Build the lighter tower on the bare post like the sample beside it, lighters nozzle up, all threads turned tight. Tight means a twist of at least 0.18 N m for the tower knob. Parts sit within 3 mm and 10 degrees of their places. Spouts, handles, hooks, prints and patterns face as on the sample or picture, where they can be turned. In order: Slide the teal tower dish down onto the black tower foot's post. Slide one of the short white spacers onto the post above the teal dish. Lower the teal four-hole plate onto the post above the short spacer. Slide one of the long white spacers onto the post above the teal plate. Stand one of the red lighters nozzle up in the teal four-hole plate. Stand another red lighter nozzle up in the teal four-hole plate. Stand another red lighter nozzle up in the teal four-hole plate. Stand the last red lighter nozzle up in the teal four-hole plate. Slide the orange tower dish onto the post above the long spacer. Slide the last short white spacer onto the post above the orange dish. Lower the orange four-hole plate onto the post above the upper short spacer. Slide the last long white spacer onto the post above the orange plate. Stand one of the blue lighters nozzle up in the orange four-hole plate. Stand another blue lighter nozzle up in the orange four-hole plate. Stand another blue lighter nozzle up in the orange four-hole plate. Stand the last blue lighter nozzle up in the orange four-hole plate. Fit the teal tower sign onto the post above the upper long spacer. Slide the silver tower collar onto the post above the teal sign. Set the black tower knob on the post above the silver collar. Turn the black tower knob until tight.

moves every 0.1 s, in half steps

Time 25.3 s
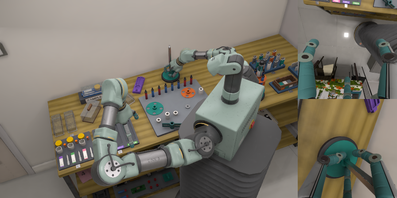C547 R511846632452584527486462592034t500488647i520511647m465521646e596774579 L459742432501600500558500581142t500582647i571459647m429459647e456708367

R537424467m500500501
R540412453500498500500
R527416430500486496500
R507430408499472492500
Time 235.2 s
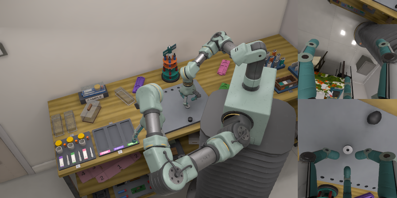C547 R537840557501600500401501484041t500471632i524514633m475514633e587764602 L490741422501600500536500593142t500582647i571459647m429459647e503708358

R500518500
R500538500500500502500
R500554498
R500554498
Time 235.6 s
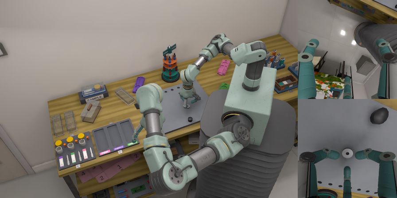C547 R536847557500600500401500484041t500471632i524514633m475514633e588767601 L490741422501600500536500593142t500582647i571459647m429459647e503708358

R502544498
R502532500
R502516500
hold
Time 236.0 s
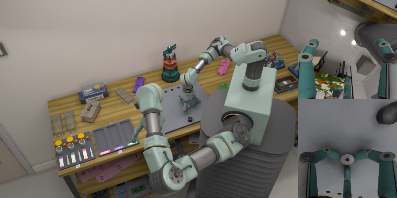C547 R536853557500600500401500484041t500471632i524514633m475514633e588771600 L490741422501600500536500593142t500582647i571459647m429459647e503708358

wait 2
R502502498t500506500i496497500m505498500
R502504498
Rt500506500i496497500m505498500
R502500500i495498500m504497500
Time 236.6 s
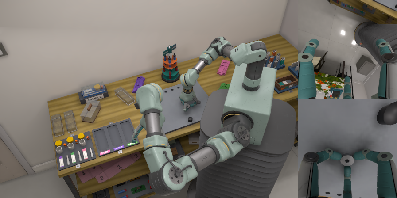C547 R536854557500600500401500484031t500477632i521512633m479512633e587772600 L490741422501600500536500593142t500582647i571459647m429459647e503708358

Rt500502500i496498500m504497500
R502500500t500498500i499500500m501499500
Rt500504497i492496495m508495495
Rt500511493i484491489m516491489
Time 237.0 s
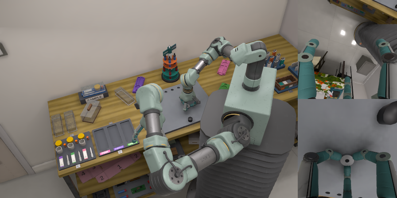C547 R536854557500600500401500484028t500477632i519510632m481511633e587772600 L490741422501600500536500593142t500582647i571459647m429459647e503708358

Rt500515490i480489484m521489484
R502496500i481489486m520489485
R502486500t500514491
R502474500
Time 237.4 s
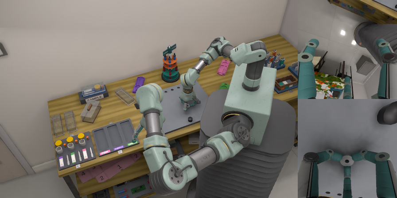C547 R536853557500600500401500484026t500478631i518510631m482510632e588771600 L490741422501600500536500593142t500582647i571459647m429459647e503708358

R500460500
R500450502
R497430516500502500500
R491414535500504500500
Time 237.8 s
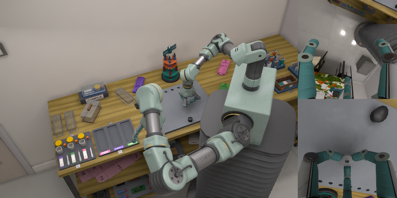C547 R536843559500600500401500485026t500478631i518510631m482510632e588767602 L490741422501600500536500593142t500582647i571459647m429459647e503708358

R486400557498506500500
R483398571498508500500
R478396579500508500500
R478398581500510500500
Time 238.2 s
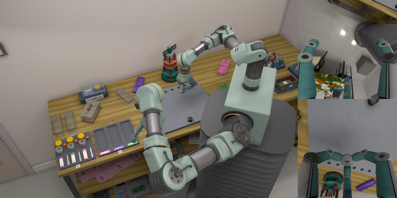C547 R532825572499600500401499490026t500478631i518510631m482510632e593755605 L491741422501600500536500593142t500582647i571459647m429459647e503708358

R478396581500510500500
R480396581500510500500
R478396579500508498500
R478396579500508498500
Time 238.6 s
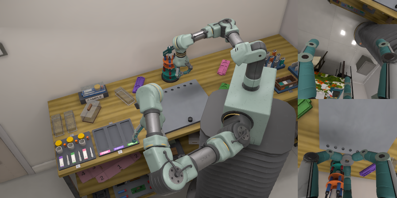C547 R528806587500600499400500496026t500478631i518510631m482510632e596746607 L490741422501600500536500593142t500582647i571459647m429459647e503708358

R478396579502508500500
R478398581502510500500
R478404587502510500500i482488486m519488485
R475412592500510500500
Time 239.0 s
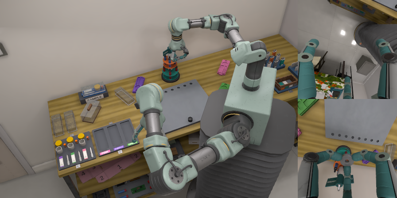C547 R523788602500600500400500501026t500478631i518510631m482510632e594738607 L490741422501600500536500593142t500582647i571459647m429459647e503708358

R473430602500510500500
R468450612502510500500
R465472618502510500500
R468488616502508500500
